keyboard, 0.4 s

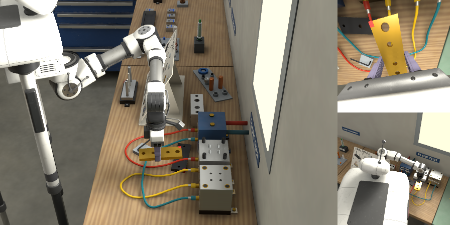R -55 1095 1243, 0 100 -1, 7 -1 -100, 56. Base. Camera 1230, -1 59 81, 100 1 0

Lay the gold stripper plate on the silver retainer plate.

> a35 r29 w92 q11 x10
